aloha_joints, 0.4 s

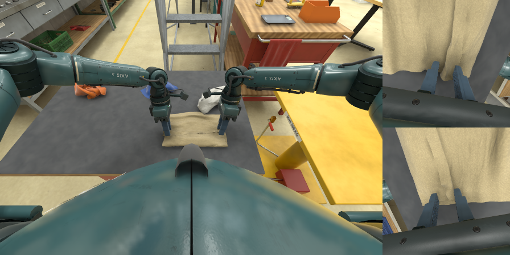R joints 85 30 -107 84 -71 76 -39, 431 -119 826, -34 13 -93, 94 0 -35, 28. L joints 90 24 -116 84 -66 71 -37, 427 94 824, -33 -10 -94, -94 -1 33, 26. Torso joints 380. Base. Head 0 54. Camera 102 0 1298, 58 0 -81, 0 -100 0
[1.575, 0.417, -2.020, 1.468, -1.158, 1.237, -0.649, 0.24, 1.480, 0.521, -1.872, 1.470, -1.243, 1.330, -0.687, 0.26, 0.380, 0.000, 0.000, 0.000, 0.001, 0.950]

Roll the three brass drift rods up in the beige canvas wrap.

[1.584, 0.411, -2.010, 1.448, -1.146, 1.256, -0.661, 0.26, 1.489, 0.515, -1.864, 1.452, -1.233, 1.347, -0.696, 0.26, 0.380, 0.000, 0.000, 0.000, 0.002, 0.949]
